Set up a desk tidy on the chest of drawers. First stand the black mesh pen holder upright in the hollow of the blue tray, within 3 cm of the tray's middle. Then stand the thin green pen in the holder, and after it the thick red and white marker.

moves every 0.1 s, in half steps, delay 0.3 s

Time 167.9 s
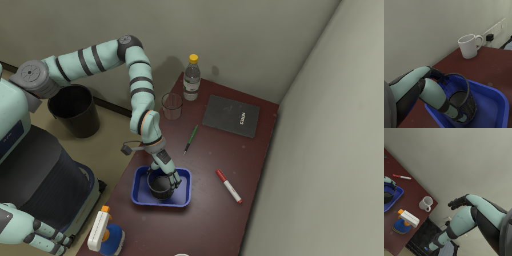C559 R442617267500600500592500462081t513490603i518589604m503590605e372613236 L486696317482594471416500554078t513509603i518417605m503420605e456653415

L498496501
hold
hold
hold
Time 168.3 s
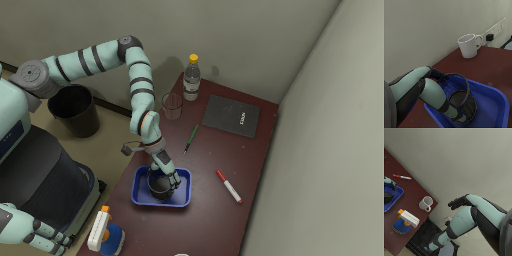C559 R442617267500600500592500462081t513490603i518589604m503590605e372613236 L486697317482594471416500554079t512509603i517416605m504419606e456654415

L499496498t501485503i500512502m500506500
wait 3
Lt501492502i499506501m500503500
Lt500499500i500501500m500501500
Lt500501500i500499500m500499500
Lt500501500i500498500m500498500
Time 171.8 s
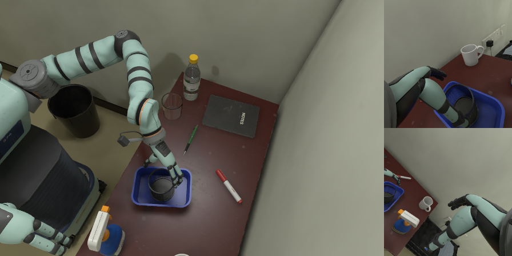C559 R442617267500600500592500462081t513490603i518589604m503590605e372613236 L486683317481594471416500554081t513515601i518406602m503406603e455648414

Lt500496502m501533465
hold
hold
Lm500501495
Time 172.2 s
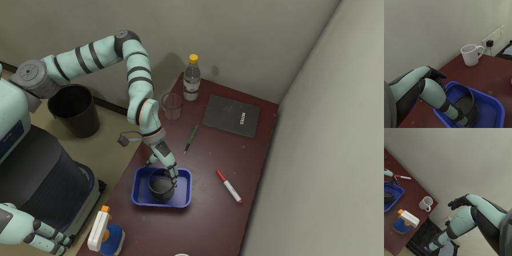C559 R442617267500600500592500462081t513490603i518589604m503590605e372613236 L486683317481594471416500554066t513512603i514410603m504457581e455648414

L498498501502500499500t500498501i500503501m500500496
L501500506504500498500t500493501i500508501
L505502515507498496500t500490498i500511497
L512508530513496494500t500488494i500512492
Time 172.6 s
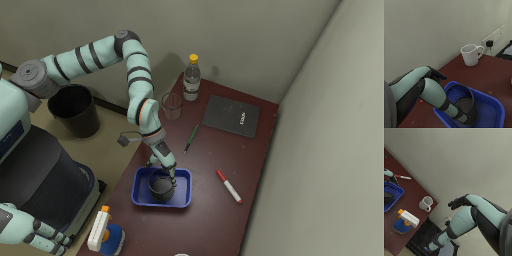C559 R442617267500600500592500462081t513490603i518589604m503590605e372613236 L486683317482594471416500554061t513510603i513411604m505463565e455648414

L519512540516496492500i500512486
L525518552522494489500i500510489
L531522563526492485500t497501492i501510494e495496512
L533524568530492483500i501510498e493492512
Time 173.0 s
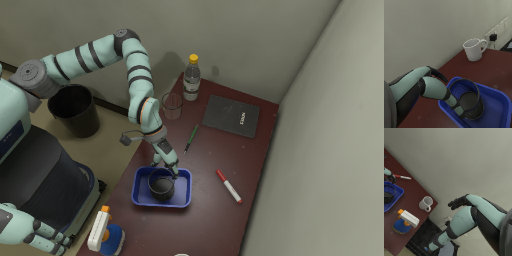C559 R442617267500600500592500462081t513490603i518589604m503590605e372613236 L489685321485596477415499552041t513498602i513425600m505463563e454648415

L534526570531492485500t498501487i500505500
L533528566531490485500t499495492i500504500
L530532561528490484500t501490495
L528536553524492486500t501490497
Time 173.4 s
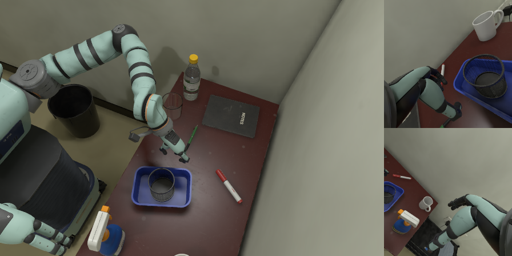C559 R442617267500600500592500462081t513490603i518589604m503590605e372613236 L497691336496600496412499547030t513493597i514438591m505463563e453647419

L525540546522494489500t500499500i500502499
L517538534518496491500t500499499i501505498m501500498
L509532522514496493500t500499500i500501500m501500500
L504522513509498496500t501496499i500499501
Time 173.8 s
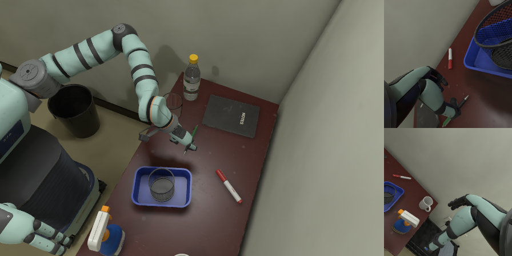C559 R442617267500600500592500462081t513490603i518589604m503590605e372613236 L504699350506599516409499541020t514484591i514440592m505463562e452648422

L502514508505498496500t500499500i500499501m500500501
L500506504t500497500i500499501
L498500501500500500500t500498500i500499500
hold
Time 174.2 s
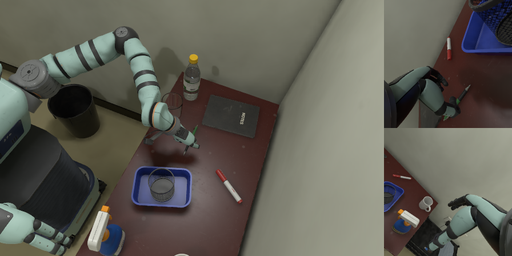C559 R442617268500600500592500462081t513490603i518589604m503590605e372613236 L507706355510596525408499539018t514483591i514441591m506463562e452651422

hold
L497504499
L498512501
L498522501502500499500
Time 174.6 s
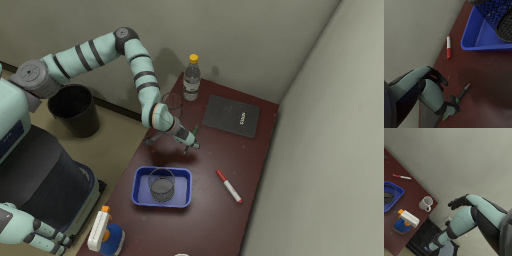C559 R442617268500600500592500462081t513490603i518589604m503590605e372613236 L507707355510596525408500539016t514481591i514441592m505463562e452651422

L498530501
L500530500
L498526501
L498522501
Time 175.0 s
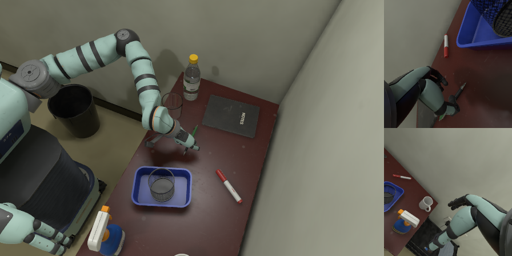C559 R442617268500600500592500462081t513490603i518589604m503590605e372613236 L507712355510596526408500539016t514481591i514440592m505463562e453653421

L497516499
L497510499
L497506499
hold
